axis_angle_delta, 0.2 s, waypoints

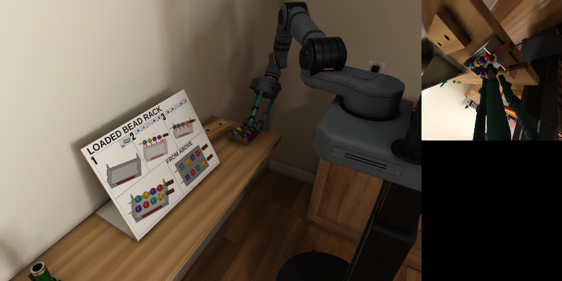R 467 -139 46, 1 70 -72, -2 -72 -70, 35. Base. Camera 17 854 724, 45 -68 -57, -84 -54 -2

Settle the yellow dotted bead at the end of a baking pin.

position: -0.1 -1.4 -0.1; rotation: 0.65 -0.10 -0.75 0.2
